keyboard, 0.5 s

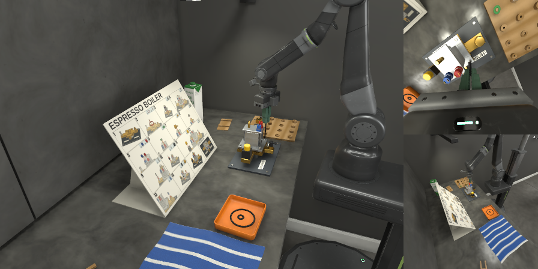R 253 503 1075, 1 100 0, 77 -1 63, 4. Base. Camera 664, -2 46 89, 100 4 0

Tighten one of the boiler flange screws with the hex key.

> f1 q1 x4
